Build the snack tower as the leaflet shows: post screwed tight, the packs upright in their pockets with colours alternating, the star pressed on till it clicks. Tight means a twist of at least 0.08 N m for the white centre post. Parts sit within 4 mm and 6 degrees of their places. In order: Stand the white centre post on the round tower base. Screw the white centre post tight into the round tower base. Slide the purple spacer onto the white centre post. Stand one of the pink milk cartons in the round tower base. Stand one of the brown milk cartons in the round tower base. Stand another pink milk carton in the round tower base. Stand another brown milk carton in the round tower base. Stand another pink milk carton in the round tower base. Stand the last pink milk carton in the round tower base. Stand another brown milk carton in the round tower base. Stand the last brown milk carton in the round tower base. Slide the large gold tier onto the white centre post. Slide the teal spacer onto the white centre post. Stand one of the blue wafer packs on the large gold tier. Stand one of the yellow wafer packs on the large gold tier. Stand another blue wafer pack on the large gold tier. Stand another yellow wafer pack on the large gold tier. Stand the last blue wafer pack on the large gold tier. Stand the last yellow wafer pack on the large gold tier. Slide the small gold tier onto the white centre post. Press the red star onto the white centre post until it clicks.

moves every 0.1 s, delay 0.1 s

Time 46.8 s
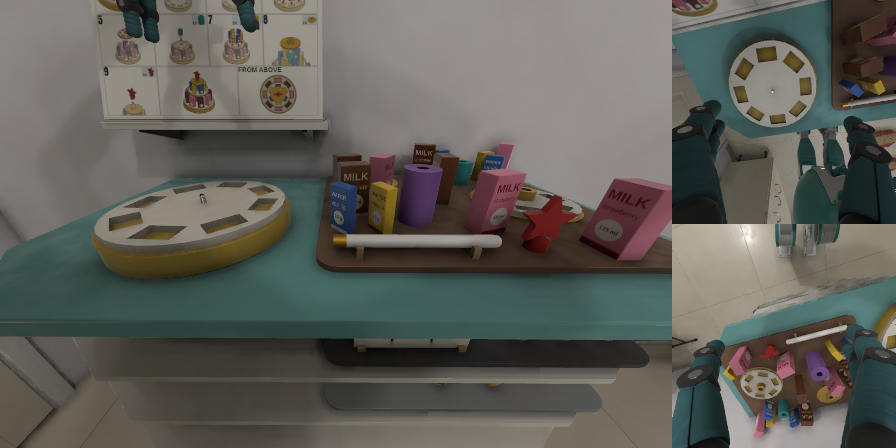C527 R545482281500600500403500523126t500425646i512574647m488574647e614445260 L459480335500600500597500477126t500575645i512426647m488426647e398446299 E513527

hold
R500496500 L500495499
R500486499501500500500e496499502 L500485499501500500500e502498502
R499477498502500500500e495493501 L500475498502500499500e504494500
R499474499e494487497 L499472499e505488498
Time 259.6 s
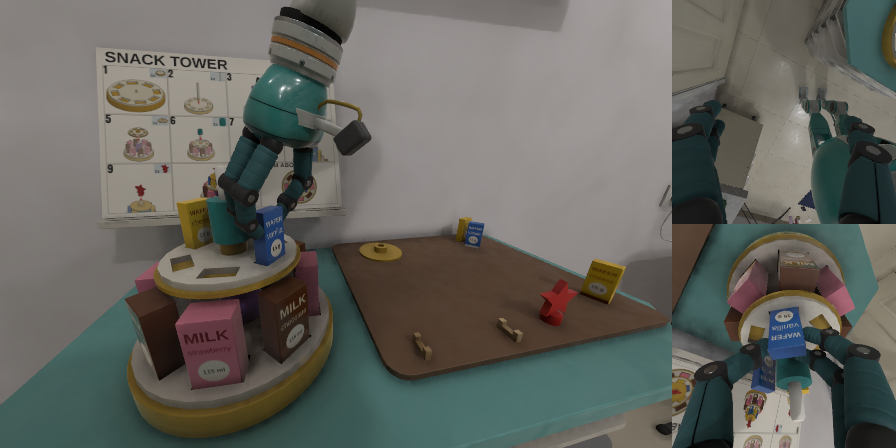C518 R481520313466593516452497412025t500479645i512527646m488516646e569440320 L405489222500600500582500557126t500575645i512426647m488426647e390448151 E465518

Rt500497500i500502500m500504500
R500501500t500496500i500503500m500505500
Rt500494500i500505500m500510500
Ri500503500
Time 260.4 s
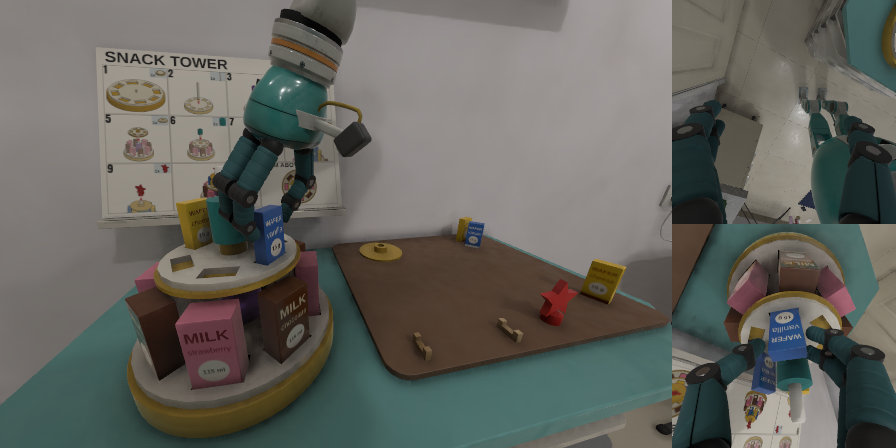C518 R481520313466593516452497412042t500471645i512530647m488528647e569440320 L405489222500600500582500557126t500575645i512426647m488426647e390448151 E465518

R501478501t500498500i500500499m500502500e506489494
R514476504499503499500t500495500i500505500m500506500e518487491
R532484509498508498500m500505500
R544495513497513497500
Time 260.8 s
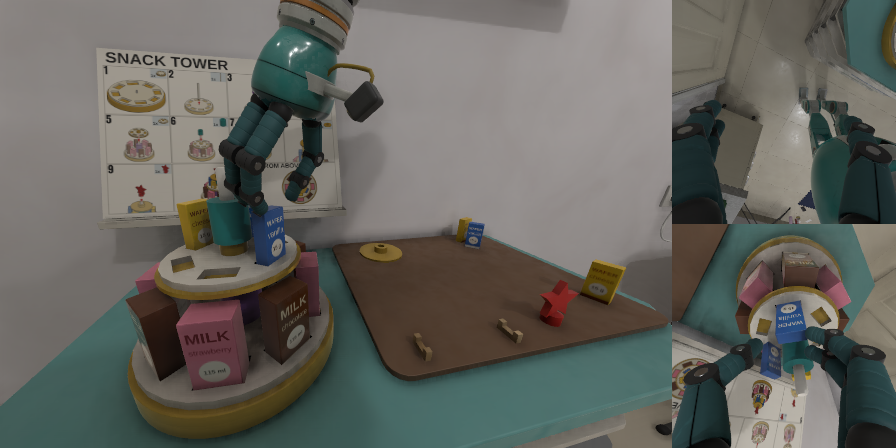C518 R485513315468593516449497414047t500467646i512532646m488532647e573437318 L405489222500600500582500557126t500575645i512426647m488426647e390448151 E465518

R548502515497516495500
R549505515497518495500
R549506515498520495500
R549506514499520495500
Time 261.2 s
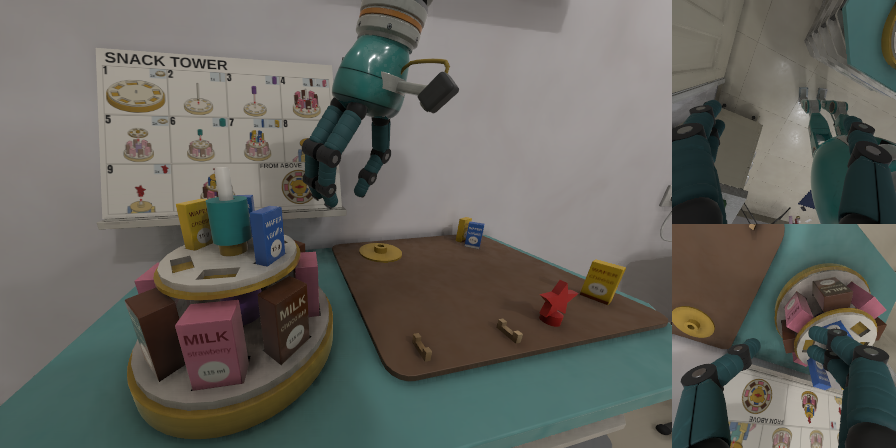C518 R507514321478596519429497430051t500465646i512534647m488533647e590439313 L405489222500600500582500557126t500575645i512426647m488426647e390448151 E465518

R549506515499519495500
R549506515499519495500
R550506515500520495500
R549506515501520496500
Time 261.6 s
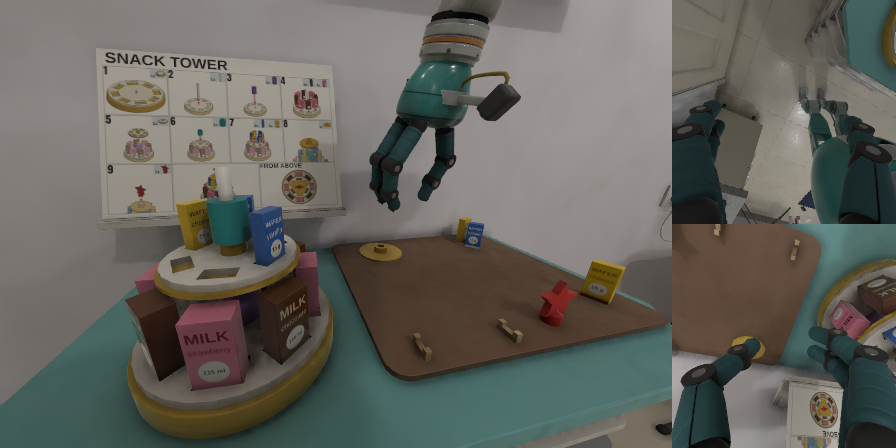C518 R528516328490597522411502454051t500465646i512534647m488533647e605444306 L405489222500600500582500557126t500575645i512426647m488426647e390448151 E465518

R549506514501520496500
R549506514501520496500
R549508513502521496500
R549510510504522495500e520511480
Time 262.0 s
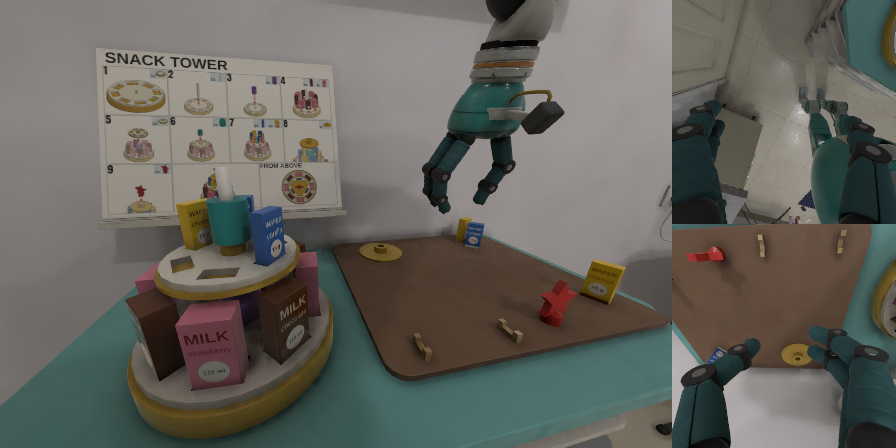C518 R551519334503597524402507483051t500465646i512534647m488533647e618449297 L405489222500600500582500557126t500575645i512426647m488426647e390448151 E465518

R549512506504522495500e519513479
R548513504505522496500
R549514504506523496500
R550514503507523496500
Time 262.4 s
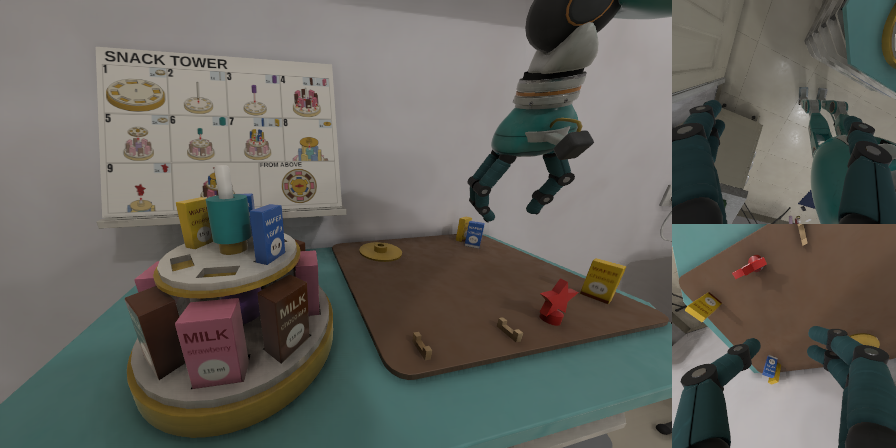C518 R573524337517595527402513518051t500465646i512534647m488533647e626454287 L405488222500600500582500557126t500575645i512426647m488426647e390448151 E465518

R549515503508523496500e513507479
R548516501510525496500e510507482
R546516499512527496500e507504485
R546518496513528496500e505502487
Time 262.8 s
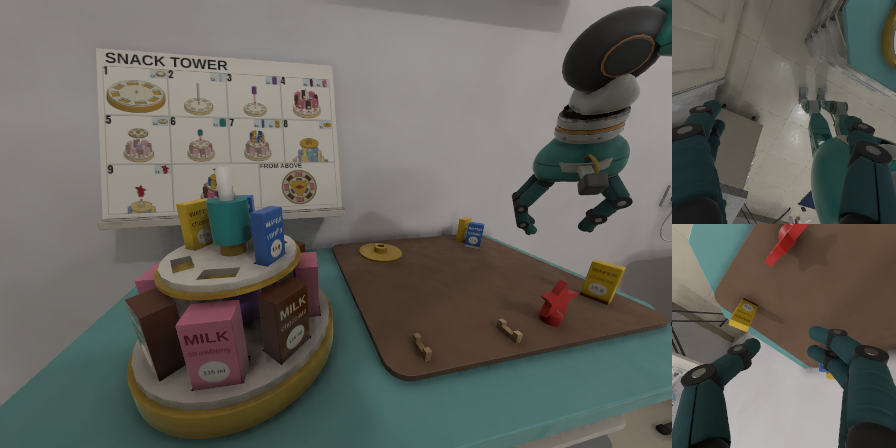C518 R595531338533589530417513554051t500465646i512534647m488533647e632457278 L405489222500600500582500557126t500575645i512426647m488426647e390448151 E465518

R545517496514528496500e503497491
R539514497514523496500e500494496
R530512497512518497500e499494500
R517507498507511498500e499496501
